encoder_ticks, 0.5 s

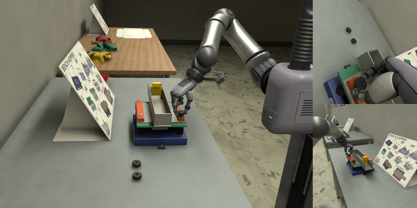R joints 148 43 47 133 -93 -47 66, 413 -43 111, -2 0 -100, 93 36 -2, 11, tips 12 23 104, 12 56 105, 6 37 53, -8 34 48. Torso joints 636. Base. Camera 616 876 522, -12 -92 -38, -99 11 4
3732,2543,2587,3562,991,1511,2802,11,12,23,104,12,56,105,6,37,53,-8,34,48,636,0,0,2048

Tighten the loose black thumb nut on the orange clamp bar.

3746,2189,2606,3392,1254,1164,3568,0,15,35,101,15,41,102,6,38,53,-9,35,47,635,0,0,2048
